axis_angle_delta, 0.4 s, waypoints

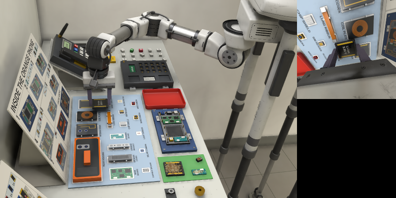R 734 191 39, -1 0 -100, 98 22 -1, 57. Base. Camera 538 1168 777, 1 -81 -58, -100 -7 7

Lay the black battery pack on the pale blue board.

position: 5.3 -1.9 -0.9; rotation: 0.05 -1.00 -0.05 0.4; gripper: 5.3
base: 0.0 0.0 0.0
